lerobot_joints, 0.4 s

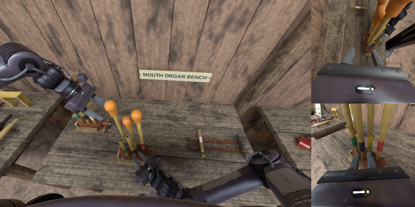R joints 43 26 -125 110 55 -32 35, 317 110 117, 63 69 -37, 74 -67 -1, 23. L joints 95 78 -89 110 -75 34 37, 421 249 321, -3 -59 -80, -100 4 1, 52. Torso joints 824. Base. Camera 132 9 732, 65 5 -76, 8 -100 0
{"right_j1.pos": 42.7, "right_j2.pos": 25.7, "right_j3.pos": -124.8, "right_j4.pos": 110.1, "right_j5.pos": 55.4, "right_j6.pos": -31.7, "right_j7.pos": 34.8, "right_grip.pos": 21, "left_j1.pos": 95.2, "left_j2.pos": 78.4, "left_j3.pos": -88.7, "left_j4.pos": 110.5, "left_j5.pos": -75.4, "left_j6.pos": 34.2, "left_j7.pos": 36.5, "left_grip.pos": 48, "t1.pos": 824.4, "forward.pos": 0.0, "left.pos": 0.0, "turn_left.pos": 0.0}

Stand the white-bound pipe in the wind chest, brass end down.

{"right_j1.pos": 45.8, "right_j2.pos": 36.5, "right_j3.pos": -123.1, "right_j4.pos": 119.6, "right_j5.pos": 46.4, "right_j6.pos": -38.5, "right_j7.pos": 42.4, "right_grip.pos": 24, "left_j1.pos": 95.2, "left_j2.pos": 78.4, "left_j3.pos": -88.7, "left_j4.pos": 110.3, "left_j5.pos": -75.4, "left_j6.pos": 34.2, "left_j7.pos": 36.4, "left_grip.pos": 48, "t1.pos": 824.5, "forward.pos": 0.0, "left.pos": 0.0, "turn_left.pos": 0.0}
